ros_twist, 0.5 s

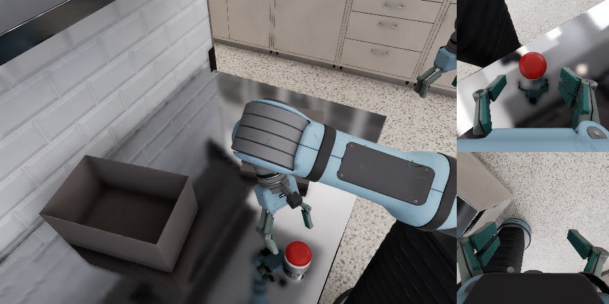R 553 -272 1006, 0 0 -100, 0 -100 0, 120. L 208 386 1005, -48 -13 -87, -26 97 0, 96. Camera -107 566 1690, 66 -12 -74, -25 -96 -7

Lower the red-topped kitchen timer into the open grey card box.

right_twist: {linear: {x: 0.000, y: 0.000, z: 0.000}, angular: {x: 0.00, y: 0.00, z: 0.00}}
right_gripper: {position: 0.120}
left_twist: {linear: {x: -0.026, y: -0.005, z: -0.043}, angular: {x: 0.00, y: 0.00, z: 0.00}}
left_gripper: {position: 0.096}
